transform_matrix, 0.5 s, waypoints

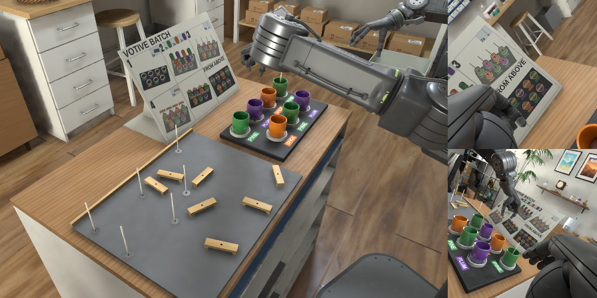R 519 -257 186, -3 44 -90, 59 73 34, 81, tips 13 -10 103, 18 89 104, 3 90 105, -11 90 102, -24 88 86. L 652 117 161, 0 0 -100, -99 -11 0, 21, tips 13 -16 105, 12 -63 106, 5 -36 62, -8 -34 55, -18 -33 50. Base. Camera -129 807 662, 63 -46 -62, -59 -81 1
right matrix: -0.806 0.591 -0.031 0.519 0.519 0.732 0.442 -0.257 0.284 0.341 -0.896 0.186; gripper: 0.081; thumb: 0.013 -0.010 0.103; index: 0.018 0.089 0.104; middle: 0.003 0.090 0.105; ring: -0.011 0.090 0.102; little: -0.024 0.088 0.086
left matrix: 0.110 -0.994 0.003 0.652 -0.994 -0.110 -0.003 0.117 0.004 -0.003 -1.000 0.161; gripper: 0.021; thumb: 0.013 -0.016 0.105; index: 0.012 -0.063 0.106; middle: 0.005 -0.036 0.062; ring: -0.008 -0.034 0.055; little: -0.018 -0.033 0.050
base: 0.000 0.000 0.000

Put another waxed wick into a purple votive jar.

right matrix: -0.806 0.591 -0.031 0.520 0.519 0.732 0.441 -0.256 0.283 0.339 -0.897 0.187
left matrix: 0.101 -0.995 -0.002 0.622 -0.995 -0.101 -0.003 0.326 0.003 0.002 -1.000 0.155; gripper: 0.020
